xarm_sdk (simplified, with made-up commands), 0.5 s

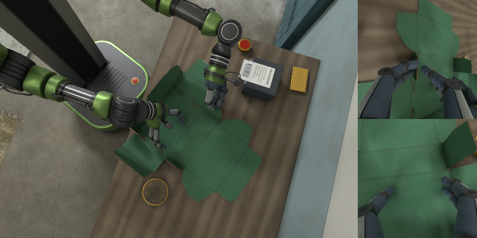R 595 -28 21, 54 -5 -84, -3 -100 5, 98, tips 0 -57 145, 12 56 147, -12 59 145. L 656 138 71, 42 -43 -80, -4 -89 45, 8, tips 0 15 145, 12 -5 143, -12 -14 147. Base. Camera 710 -117 929, -14 15 -98, 78 63 -1
right.set_servo_cartesian([594.7, -27.8, 20.9, 176.7, -32.8, 0.4])
right.set_gripper_position(661)
right.move_thumb(0.0, -57.4, 144.8)
right.move_index(11.5, 56.1, 146.9)
right.move_middle(-11.5, 59.4, 145.4)
left.set_servo_cartesian([656.4, 137.7, 71.1, 150.6, -23.1, 9.7])
left.set_gripper_position(56)
left.move_thumb(0.0, 15.4, 145.3)
left.move_index(11.5, -5.4, 143.3)
left.move_middle(-11.5, -14.4, 146.5)
base.move(0.0, 0.0, 0.0)

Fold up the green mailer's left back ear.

right.set_servo_cartesian([593.1, -30.0, 7.7, 175.6, -31.9, 0.9])
right.set_gripper_position(655)
right.move_thumb(0.0, -57.8, 145.2)
right.move_index(11.5, 56.5, 146.8)
right.move_middle(-11.5, 56.8, 146.4)
left.set_servo_cartesian([657.6, 60.1, 53.1, 150.3, -22.1, 10.1])
left.set_gripper_position(81)
left.move_thumb(0.0, 15.2, 145.5)
left.move_index(11.5, -13.3, 146.3)
base.move(0.0, 0.1, 0.0)
